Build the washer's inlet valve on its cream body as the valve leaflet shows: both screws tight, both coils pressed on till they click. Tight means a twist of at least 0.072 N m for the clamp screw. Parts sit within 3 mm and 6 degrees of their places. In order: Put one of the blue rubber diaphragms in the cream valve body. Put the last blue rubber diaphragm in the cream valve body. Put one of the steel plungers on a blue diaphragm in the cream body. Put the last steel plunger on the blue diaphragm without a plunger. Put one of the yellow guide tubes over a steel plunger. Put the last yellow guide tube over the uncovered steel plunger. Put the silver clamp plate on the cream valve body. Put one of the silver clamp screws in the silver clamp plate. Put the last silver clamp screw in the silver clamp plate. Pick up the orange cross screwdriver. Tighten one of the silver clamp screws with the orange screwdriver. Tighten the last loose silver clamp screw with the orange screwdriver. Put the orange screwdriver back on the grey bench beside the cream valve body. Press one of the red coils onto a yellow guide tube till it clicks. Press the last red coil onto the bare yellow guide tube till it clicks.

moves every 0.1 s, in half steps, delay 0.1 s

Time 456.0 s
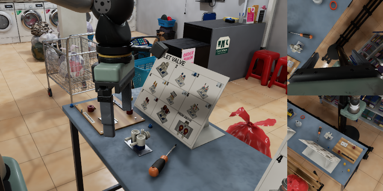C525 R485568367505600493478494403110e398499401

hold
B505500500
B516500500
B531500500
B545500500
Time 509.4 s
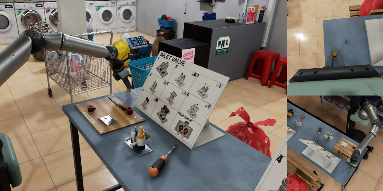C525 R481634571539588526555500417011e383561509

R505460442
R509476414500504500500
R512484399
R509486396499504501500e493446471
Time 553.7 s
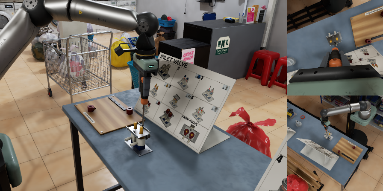C525 R499591453500600501488499599031e411529472

R500504500499616499500e505532533
R501504501500616500500
R501504501499618501500
R501504501499618501500e508536527
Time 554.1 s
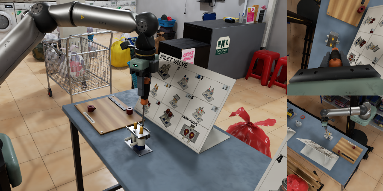C525 R499591453500600501570500572031e412535478

R500504500499616501500
R501504501499616501500e510536523
R500504500499618501500
R500504500499618501500e509534519
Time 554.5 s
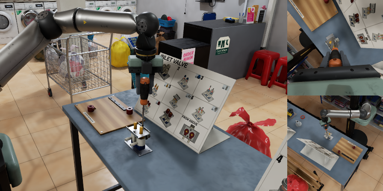C525 R499591453500600501599500490031e415543482

R500504500500612500500
R500504500499594501500e506528513
R500502500499568501500
R500496500500528500500
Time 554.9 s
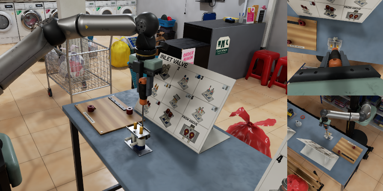C525 R499591453500600501564501423031e417548485

R500490500500488500500
R499490501500440500500e495486494
R501494501500404500500e491478490
R501498501500388500500
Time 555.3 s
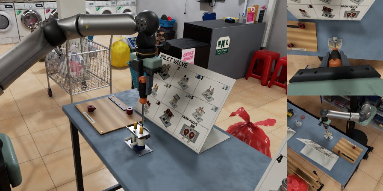C525 R499590453500600501575501433031e416546484

R500498500500386500500e488470487
R497498500501386499500
R499500501501386499500e488472484
R500500500500386500500
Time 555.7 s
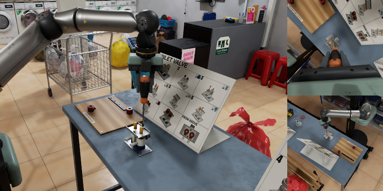C525 R499589453500600501597500525031e413538480

R499500501500386500500
R499498499500386500500e490470480
R499498499500386500500
R499500501500384500500e492474475
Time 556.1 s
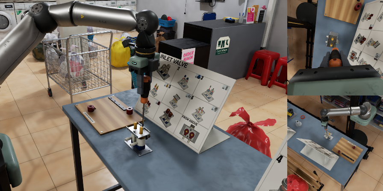C525 R499589453500600500542500591031e411531474

R499498499501386499500
R500500500500386500500
R500500500500386500500e497476473
R500500500500386500500
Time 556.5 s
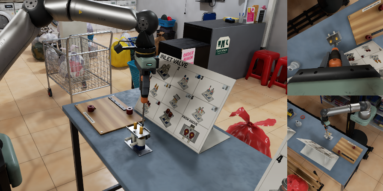C525 R499589453500600500466500594031e410527469

R500498497500386500500
R500498497501384499500e498480470
R500500500501386499500
R500500500500386500500
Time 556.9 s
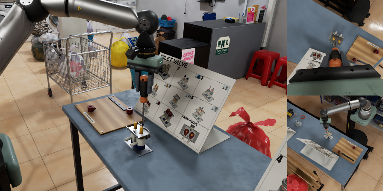C525 R499589452500600500405500533031e410522463

R501498499500386500500
R501498499501386499500e500488473
R500500500501394499500
R499500501500434500500
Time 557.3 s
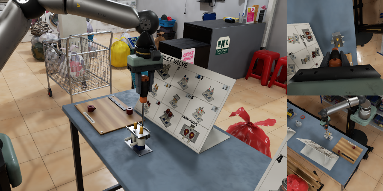C525 R499589452500600500421500439031e409518455

R500498500500478500500
hold
R500500500500500500500
R500502500
R500508500
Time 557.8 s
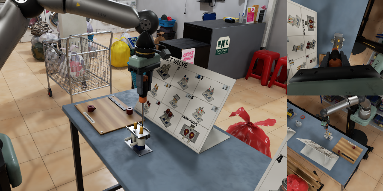C525 R499589452500600500434500425031e409518454

R500514500
R500510500
hold
hold
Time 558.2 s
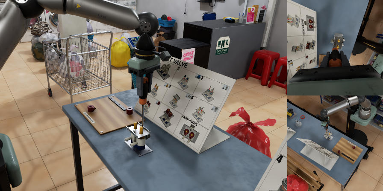C525 R499591452500600500434500425031e410518454

R500504500500526500500
R500504500500558500500
R499504501500586500500
R499504501499606501500e499514533
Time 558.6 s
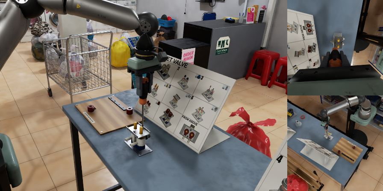C525 R499591452500600501415501448031e409519457

R500504503499616501500
R500504503499618501500
R499504501500618500500e502522536
R499504501500616500500
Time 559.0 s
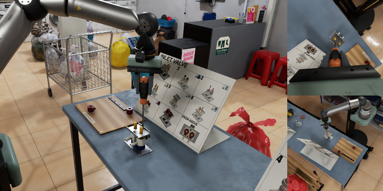C525 R499591452500600501405500532031e410523464

R500504503499616501500
R501504501499618501500e505528536
R501504501500618500500
R501504501499618501500
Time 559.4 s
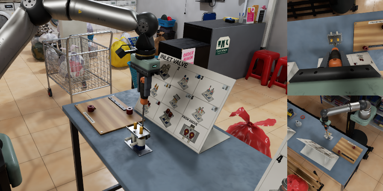C525 R499591453500600501466499594031e410528471

R501504501499618501500e505532533
R501504501497618500500
R501504501497618500500e507534532
R501504501500616500500
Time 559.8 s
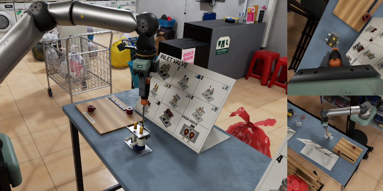C525 R499591453500600501552500585031e412534477

R501504501500616500500e508536527
R500504500497618500500
R501504501497618500500
R501504499500618500500e510534520
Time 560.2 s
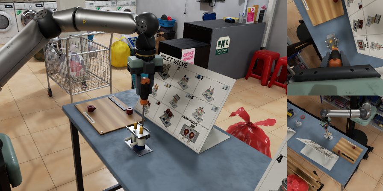C525 R499591453500600501597500523031e414540481

R501504499500618500500
R500504500499614501500
R500504500497594500500e508530515
R500502500497568500500
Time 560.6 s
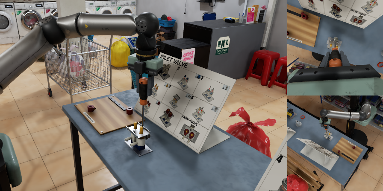C525 R499591453500600501580501439031e416546484

R500496500499528501500
R500490500500488500500
R500490500500442500500e495486494
R500494503500404500500e492478491
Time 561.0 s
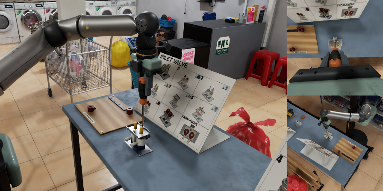C525 R499590453500600501563501423031e416547485

R500498500500388500500
R499498501500386500500e490470485
R499498501500386500500
R500500503501384499500e490470482
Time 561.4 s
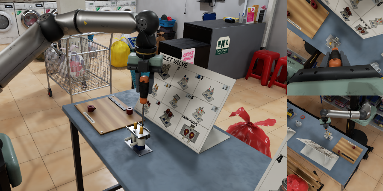C525 R499590453500600500600500503031e414540481

R500500500501386499500
R500500500500386500500e491472478
R499498499500386500500
R499498499500386500500e493470477
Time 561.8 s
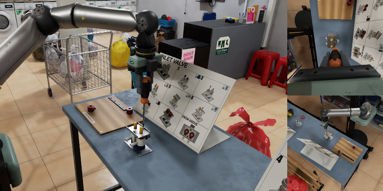C525 R499590453500600500560500580031e412533476

R497498500500386500500
R499500501500386500500
R499500499500386500500e495476473
R500500497500386500500
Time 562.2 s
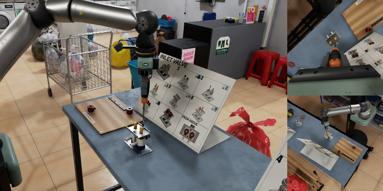C525 R499590453500600500487500599031e410528471

R500500500500386500500
R501498499501386499500e498480470
R500498500501384499500
R500500500500386500500
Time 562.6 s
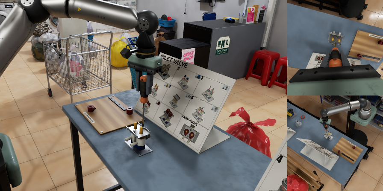C525 R499590453500600501410500543031e409522463

R499498499500386500500
R501500499500386500500e500486473
R501500499500386500500
R501500501501394499500
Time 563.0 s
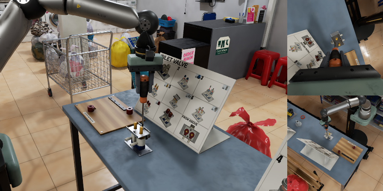C525 R499590452500600500410500457031e410518456

R500498500501434499500
R500498500500478500500
hold
hold
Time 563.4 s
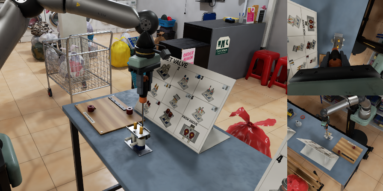C525 R499589452500600500434500425031e410517454

hold
hold
R500508500
R500514500
R500510500
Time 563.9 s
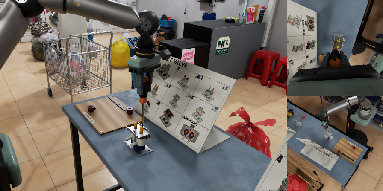C525 R499591452500600500434500425031e410518454

hold
hold
R499504501500526500500
R499504501500558500500e500508521
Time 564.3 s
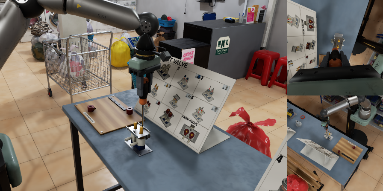C525 R499591452500600500432500427031e410518454

R499504501500586500500
R499504501499606501500
R499504501500616500500
R500504503500618500500e502522536
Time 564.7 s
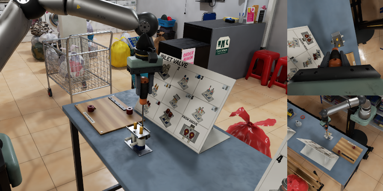C525 R499591452500600500401500488031e409520460

R500504503499616501500
R500504503499616501500
R500504500500618500500e504524534
R501504501500618500500
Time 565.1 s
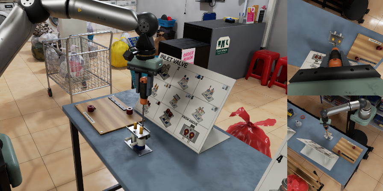C525 R499591453500600500428500570031e410525468

R503504503499618501500
R501504501500618500500e505530536
R501504501499618499500
R500504503497616500500
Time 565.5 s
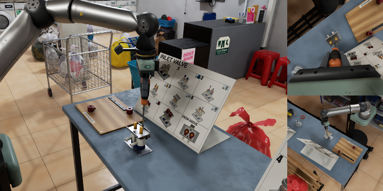C525 R499591453500600501510499599031e411531474

R501504501499616499500e507532529
R503504500500618500500
R503504500499618501500e511536525
R501504499497618500500
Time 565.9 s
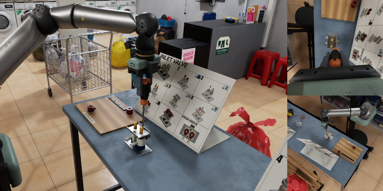C525 R499591453499600501584500554031e413538480

R500504500497618500500e507534523
R501504499497618500500
R501504499499618501500e509536519
R501504499497614500500
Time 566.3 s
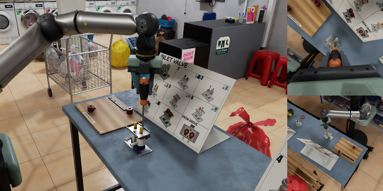C525 R499591453500600501595501468031e416545483

R500504500497594500500
R500502500497568500500e505522512
R500496500500530500500
R501490499500488500500
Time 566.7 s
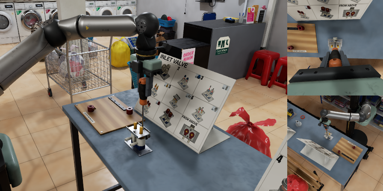C525 R499591453500600501559501419031e417549485

R501490499500440500500
R500496500500404500500e491476490
R499498501501388499500
R499498501501386499500e489472488
